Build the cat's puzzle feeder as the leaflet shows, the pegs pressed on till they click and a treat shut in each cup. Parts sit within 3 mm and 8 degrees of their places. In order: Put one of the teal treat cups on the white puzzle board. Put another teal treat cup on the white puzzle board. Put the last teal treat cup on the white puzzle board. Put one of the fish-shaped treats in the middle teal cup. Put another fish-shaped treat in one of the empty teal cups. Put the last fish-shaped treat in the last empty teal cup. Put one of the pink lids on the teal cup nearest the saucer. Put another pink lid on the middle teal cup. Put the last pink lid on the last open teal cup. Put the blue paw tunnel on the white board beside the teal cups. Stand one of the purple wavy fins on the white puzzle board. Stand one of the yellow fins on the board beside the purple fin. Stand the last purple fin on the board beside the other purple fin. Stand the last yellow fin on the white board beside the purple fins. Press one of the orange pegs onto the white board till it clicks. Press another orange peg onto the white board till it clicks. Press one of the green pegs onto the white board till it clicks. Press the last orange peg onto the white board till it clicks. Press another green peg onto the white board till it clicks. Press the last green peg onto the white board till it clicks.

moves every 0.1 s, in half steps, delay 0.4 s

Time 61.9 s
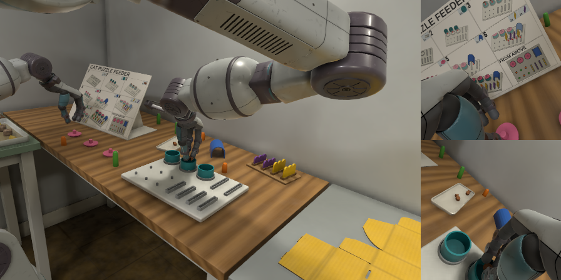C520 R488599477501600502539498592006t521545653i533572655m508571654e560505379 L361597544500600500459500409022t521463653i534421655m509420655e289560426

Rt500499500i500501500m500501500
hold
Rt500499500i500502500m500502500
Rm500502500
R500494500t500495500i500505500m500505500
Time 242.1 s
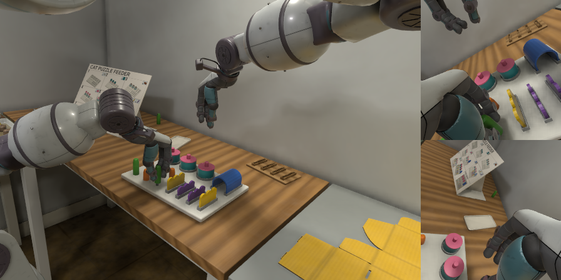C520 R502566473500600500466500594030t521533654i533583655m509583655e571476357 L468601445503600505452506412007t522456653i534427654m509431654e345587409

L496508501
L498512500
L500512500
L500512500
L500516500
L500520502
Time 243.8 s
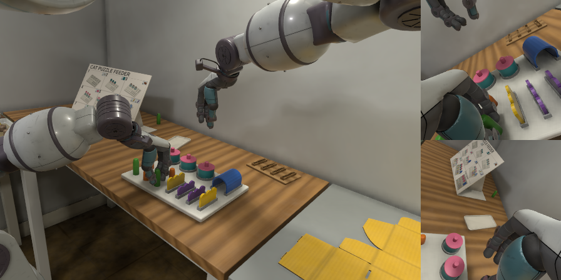C520 R502566473500600500466500594030t521533654i533583655m509583655e571476357 L468604445505600507452509413007t522456652i534427654m509431654e342586408

hold
Lt500501500i499499500m500499500
L500500500i499499500m500499500
L500496500t500503500i499496500m500495500
L500488500t500507500i500492499m500488500
L498470502t500507500i500492499m501487500
L493456507t500504500i500497500m501493500e508500512
L476442518i500501501m500499501e500498522
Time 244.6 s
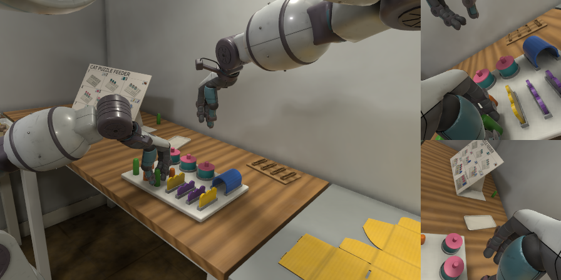C520 R502566473500600500466500594030t521533654i533583655m509583655e571476357 L468604445505600507452508413012t522459653i534424655m508429654e342586408

L455436532498500502500e486494530
L434446549495500503500e465490536
L423460565e448484541
L421474575497500504500e439480546
L429478584495500503500e444476551
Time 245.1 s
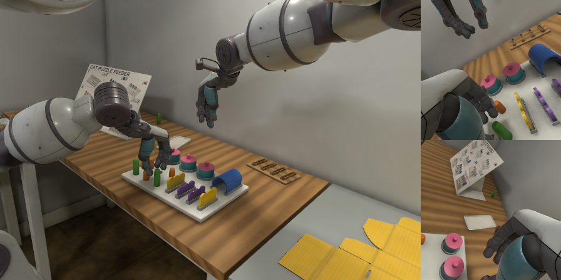C520 R502566473500600500466500594030t521533654i533583655m509583655e571476357 L465595447505600507452509413028t522466653i533418654m509417654e343586411

L442480593e455474555
L451482599497500504500
L459484602497500504500
L466480604498500502500
L475482591498498502500
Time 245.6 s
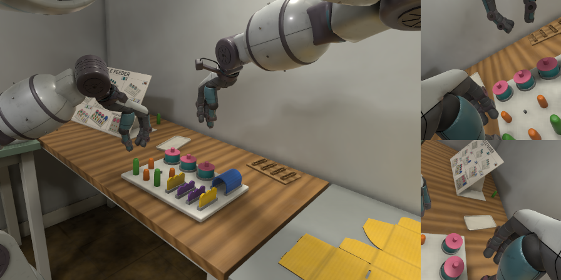C520 R502566473500600500466500594030t521533654i533583655m509583655e571476357 L446584464503600504452505412027t522466653i533419655m509418655e330582422

L482486576498498502500
L489490557
L493494539
L496496522
hold
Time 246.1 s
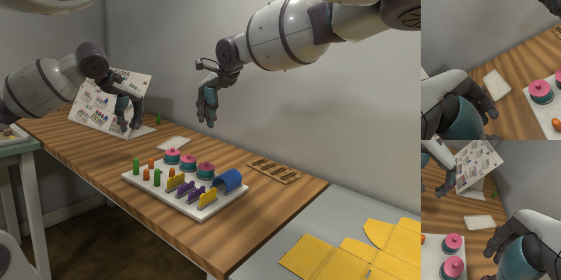C520 R502566473500600500466500594030t521533654i533583655m509583655e571476357 L436580490501600501452501412027t522466653i533419655m509418655e324575437

hold
hold
B501501501
B503506502
B506512504
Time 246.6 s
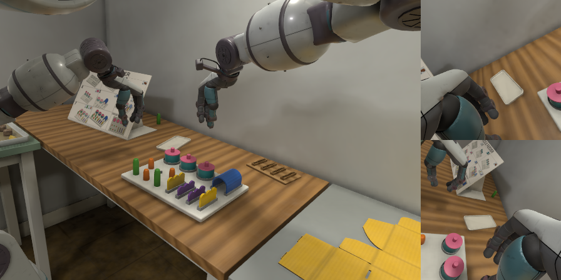C520 R502566473500600500466500594030t521533654i533583655m509583655e571476357 L434578500500600500452500412027t522466653i533419655m509418655e324573442

B508518506
B511524509
B513529511
B515532512
B516534512
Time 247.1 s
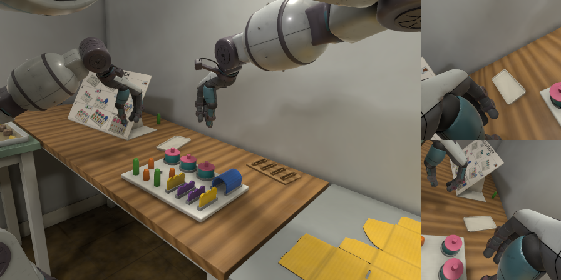C520 R501566475500600500465500594030t521533654i533583655m509583655e569476360 L432578501500600501453501412027t522466653i533419655m509418655e322573443

B517535513
B517536513
B516535513
B514532512
B513528510
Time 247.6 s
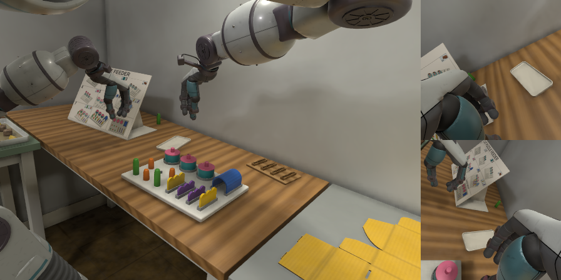C520 R486566493500600500461500592030t521533654i533583655m509583655e559476380 L416578517500600501456501410027t522466653i533419655m509418655e309573453

B511524508
L503498496500500502500 B509519507
B506512505
B503506503
hold
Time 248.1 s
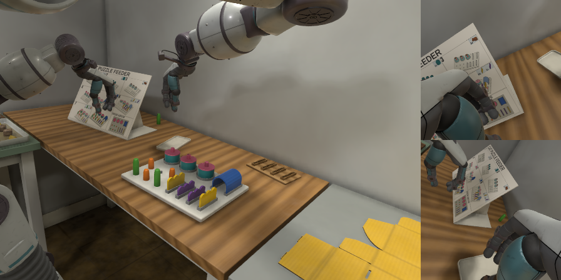C520 R468566513500600500457500590030t521533654i533583655m509583655e547476403 L397578533501600500461500408027t522466653i533419655m509418655e293573465

hold
hold
hold
hold
R501510527502498500500
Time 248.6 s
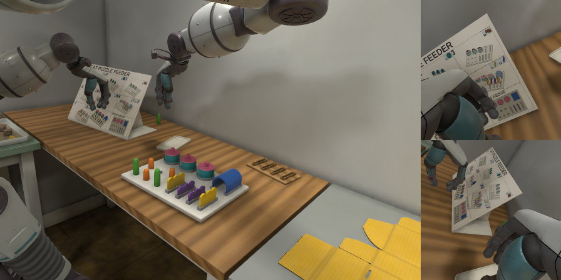C520 R462566519500600500456500590030t521533654i533583655m509583655e542476411 L391578538500600500462500408027t522466653i533419655m509418655e288573469

R505520552504496503500
R506530574506494503500
R506534589507494505500e480514563
R507536595509494506500e477514569
R508536597511494504500e473516570
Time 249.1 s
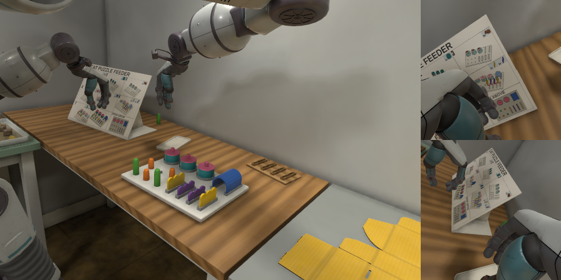C520 R462566521500600501455499589030t521533654i533583655m509583655e542476412 L391578538500600500462500408027t522466653i533419655m509418655e288573469

R506540597509494504500e471524570
R508536599509492504500e467528569
R506538597509492506500e464538564
R506538597511494506500e461552558
R500538598511494504500
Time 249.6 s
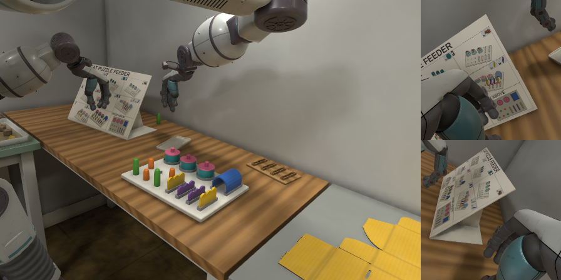C520 R463576544495600506450492586030t521533654i533583655m509583655e536480430 L391578538500600500462500408027t522466653i533419655m509418655e288573469

R490540596509494504500
R477536593509496504500
R463534589508498501500
R446530582e430538568
R435524573e430522570
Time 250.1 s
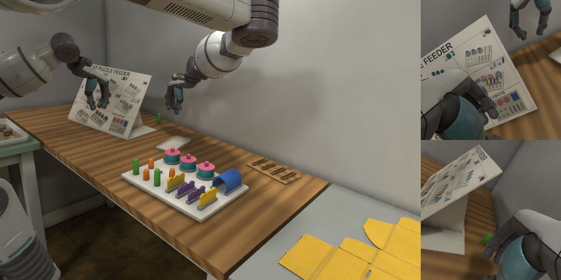C520 R464585571490599513445483582030t521533654i533583655m509583655e526492447 L391578538500600500462500408027t522466653i533419655m509418655e288573469

R439516564502500498500e436514561
R447512553e442512548
R462508540e455510536
R473504527e469506525
R487504514e484502511
